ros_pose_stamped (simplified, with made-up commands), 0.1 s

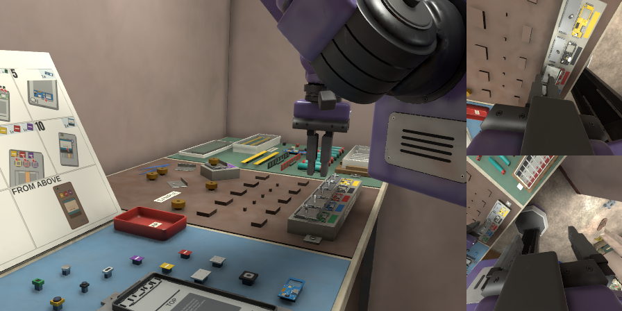R 337 -257 308, 0 0 -100, 0 -100 0, 94. L 319 73 73, 0 -1 -100, -76 -66 0, 13. Base. Camera -241 587 252, 84 -50 -21, -50 -86 3
right_pose: {position: {x: 0.3375, y: -0.2574, z: 0.3077}, orientation: {x: -1.000, y: -0.001, z: -0.001, w: 0.001}}
right_gripper: {position: 0.0940}
left_pose: {position: {x: 0.3192, y: 0.0731, z: 0.0729}, orientation: {x: 0.910, y: -0.415, z: 0.002, w: 0.002}}
left_gripper: {position: 0.0127}
base: {forward: 0.0000, left: 0.0000, turn_left: 0.000}

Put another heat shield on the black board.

right_pose: {position: {x: 0.3378, y: -0.2570, z: 0.3077}, orientation: {x: -1.000, y: -0.001, z: -0.001, w: 0.000}}
left_pose: {position: {x: 0.3772, y: 0.1141, z: 0.0738}, orientation: {x: 0.944, y: -0.330, z: -0.002, w: 0.000}}
left_gripper: {position: 0.0125}
